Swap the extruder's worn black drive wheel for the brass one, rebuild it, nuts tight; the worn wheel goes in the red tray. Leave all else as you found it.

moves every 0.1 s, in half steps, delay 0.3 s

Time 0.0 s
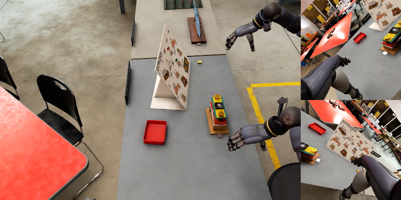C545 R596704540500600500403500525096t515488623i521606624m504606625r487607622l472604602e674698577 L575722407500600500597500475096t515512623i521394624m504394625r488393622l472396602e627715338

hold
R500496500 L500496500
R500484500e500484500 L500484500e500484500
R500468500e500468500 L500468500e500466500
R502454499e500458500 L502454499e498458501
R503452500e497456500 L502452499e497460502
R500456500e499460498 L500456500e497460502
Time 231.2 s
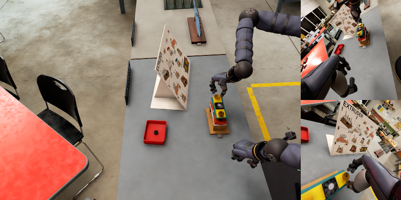C545 R565735498499600500441500581029t510524624i524567626m507568625r490542557l478542551e604670552 L572733399500600500557500418013t517473606i517432608m507457574r490460566l479461559e634651326

R511498543500464500500r500500502l500500502
R513492541500464498500r500500502
R513486541500464500500r500500502
R513480543500464500500l500500502
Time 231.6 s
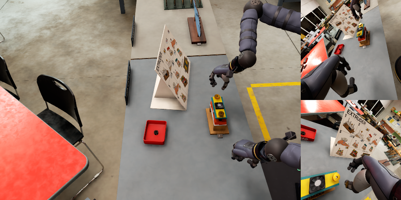C545 R567732506499600500423499564031t514524624i524570626m507569625r490541563l478540556e612666564 L572733399500600500557500418013t517473606i517432608m507457574r490460566l479461559e634651326

R513476541500466500500
R510478531500474500500l501500501
R506484521500482500500
R501490510500490500500
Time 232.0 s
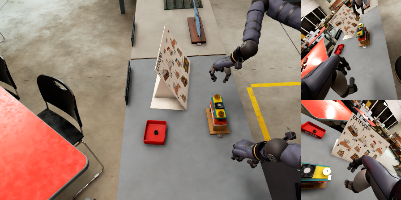C545 R569729515500600500409500541031t515524624i524570626m507569625r490541565l478540558e626664577 L572733399500600500557500418013t517473606i517432608m507457574r490460566l479461559e634651326

hold
hold
hold
hold
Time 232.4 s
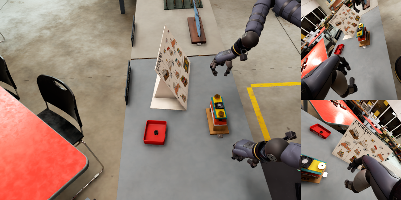C545 R571726520500600500404500527031t515524624i524570626m507569625r490541566l479540559e634663583 L572733399500600500557500418013t517473606i517432608m507457574r490460566l479461559e634651326

hold
hold
hold
hold
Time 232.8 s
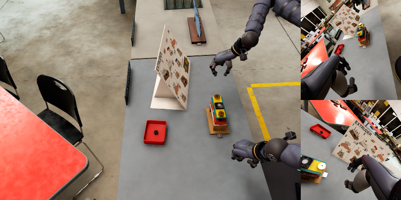C545 R571726520500600500404500527031t515524624i524570626m507569625r490541566l479540559e634663583 L572733399500600500557500418013t517473606i517432608m507457574r490460566l479461559e634651326

hold
hold
hold
hold
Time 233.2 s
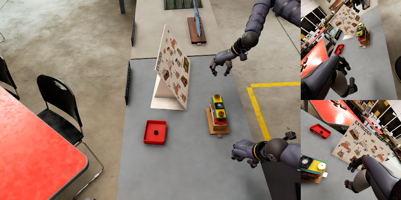C545 R571726520500600500404500527031t515524624i524570626m507569625r490541566l479540559e634663583 L572733399500600500557500418013t517473606i517432608m507457574r490460566l479461559e634651326

done
